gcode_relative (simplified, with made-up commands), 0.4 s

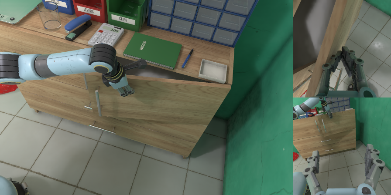R 611 -118 667, 14 99 -7, 98 -14 -11, 104. L 579 598 709, 25 32 -91, 53 -84 -15, 0. Camera 733 109 1349, -10 60 -79, 96 28 9

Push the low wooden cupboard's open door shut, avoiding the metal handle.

T2 G91 G1 X-13.6 Y72.4 Z-3.1 A8.4 B-0.5 C2.9 S1.2
